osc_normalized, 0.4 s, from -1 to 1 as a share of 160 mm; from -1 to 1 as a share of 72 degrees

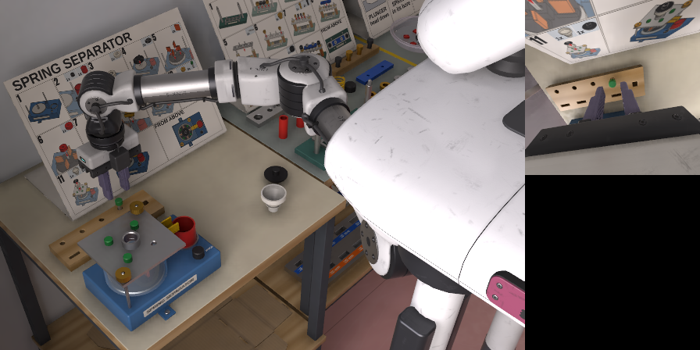R 830 95 73, 0 0 -100, 0 -100 0, 29. Base. Camera -70 582 989, 53 -53 -67, -70 -71 0

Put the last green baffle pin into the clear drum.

[-0.002, 0.000, -0.065, 0.000, 0.000, 0.000, 0.48, 0.000, 0.000, 0.000]
